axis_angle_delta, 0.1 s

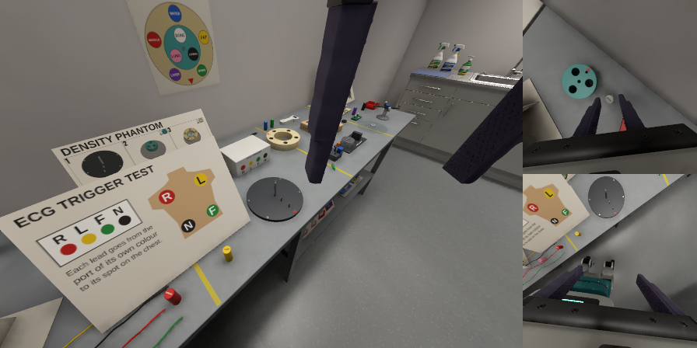R 280 -119 413, 0 0 -100, 0 -100 0, 128. L 387 781 90, 0 21 -98, 100 0 0, 42. Base. Head 0 41. Camera 154 0 513, 75 0 -66, 0 -100 0

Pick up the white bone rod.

right position: 0.0 0.0 0.0
left position: -0.2 0.0 -2.2; rotation: -0.34 0.91 0.25 0.1
base: 0.0 0.0 0.0
head: -0.1 0.1
